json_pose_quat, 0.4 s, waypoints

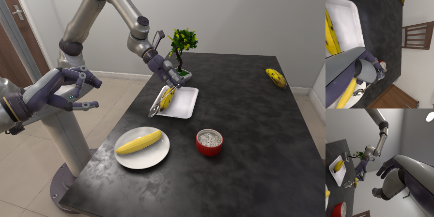R 633 -67 269, 52 74 -43, -47 67 58, 41, tips 16 23 136, 25 80 138, 6 80 138, -11 31 88. L 717 216 196, 87 -49 -5, -22 -49 84, 0, tips 16 -46 136, 23 -58 138, 5 -58 137, -11 -28 70. Camera 1052 -283 523, -52 61 -59, 79 61 -6
{"right": {"position": [0.633, -0.067, 0.269], "rotation": [0.363, -0.111, 0.838, 0.391], "gripper": 0.041, "thumb": [0.016, 0.023, 0.136], "index": [0.025, 0.080, 0.138], "middle": [0.006, 0.080, 0.138], "ring": [-0.011, 0.031, 0.088]}, "left": {"position": [0.717, 0.216, 0.196], "rotation": [0.472, 0.703, 0.178, 0.501], "gripper": 0.000, "thumb": [0.016, -0.046, 0.136], "index": [0.023, -0.058, 0.138], "middle": [0.005, -0.058, 0.137], "ring": [-0.011, -0.028, 0.070]}}

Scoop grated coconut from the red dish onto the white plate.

{"right": {"position": [0.687, -0.074, 0.251], "rotation": [0.378, -0.045, 0.862, 0.334], "gripper": 0.040, "thumb": [0.017, 0.022, 0.136], "index": [0.025, 0.079, 0.138]}, "left": {"position": [0.762, 0.227, 0.210], "rotation": [0.353, 0.699, 0.182, 0.594], "thumb": [0.020, -0.076, 0.120], "index": [0.021, -0.039, 0.129], "middle": [0.005, -0.045, 0.128]}}
